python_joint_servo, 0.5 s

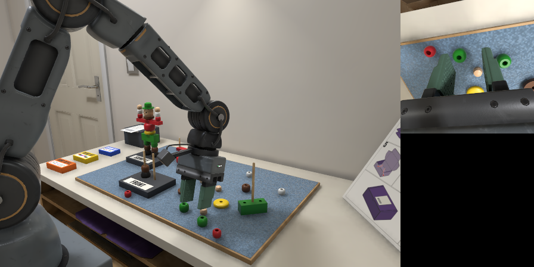R joints 22 18 118 -7 58 -19, 372 -148 73, -27 0 -96, -2 100 0, 40. Torso joints 424. Base. Camera -64 -521 382, 75 61 -26, 63 -78 -2
arm.servo_j([0.387, 0.321, 2.061, -0.120, 1.013, -0.328])
arm.gripper.move(0.040)
torso.move(0.424)
base.move(0.000, 0.000, 0.000)

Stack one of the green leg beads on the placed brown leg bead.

arm.servo_j([0.442, 0.355, 2.074, -0.106, 0.942, -0.299])
base.move(0.000, 0.000, -0.001)
